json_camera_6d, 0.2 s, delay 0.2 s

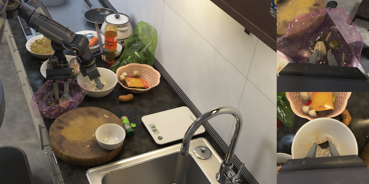R -174 -38 1711, 29 68 67, 32 60 -74, 40. L -327 19 1649, 5 100 4, -99 4 12, 31. Camera 1079, 6 -78 -62
{"right": {"position": [-0.174, -0.038, 1.711], "rotation": [0.902, -0.430, 0.042, 0.318, 0.596, -0.737], "gripper": 0.040}, "left": {"position": [-0.327, 0.019, 1.649], "rotation": [-0.120, 0.043, -0.992, -0.992, 0.045, 0.121], "gripper": 0.031}}

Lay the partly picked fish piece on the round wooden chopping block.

{"right": {"position": [-0.174, -0.038, 1.710], "rotation": [0.902, -0.431, 0.042, 0.319, 0.596, -0.737], "gripper": 0.054}, "left": {"position": [-0.327, 0.019, 1.649], "rotation": [-0.120, 0.043, -0.992, -0.992, 0.045, 0.121], "gripper": 0.031}}
